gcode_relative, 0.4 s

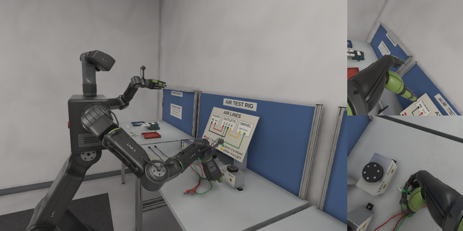R 598 -306 52, 45 53 -72, 10 -83 -54, 2, tips 18 34 106, 19 56 109, 6 45 63, -10 43 56, -22 42 51. L 533 251 515, 93 -33 -18, -35 -93 -9, 96, tips 15 12 123, 21 -106 124, 4 -106 125, -13 -107 122, -28 -104 102. Base. Camera 5 -982 535, 44 88 -18, 90 -44 4

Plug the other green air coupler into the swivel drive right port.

T1 G91 G1 X17.3 Y-38.9 Z-15.8 A1.4 B5.9 C-8.2 S0.0
T1 M100 (thumb) -0.8 1.0 -0.4
T2 G91 G1 X0.3 Y-0.1 Z-0.1
